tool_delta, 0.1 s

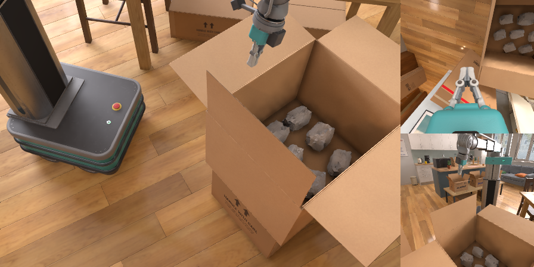R 118 714 630, -22 96 -19, 69 29 66, 0. Camera 1907, -1 86 52, 100 1 0

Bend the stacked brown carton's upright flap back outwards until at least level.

R471540486504501506501
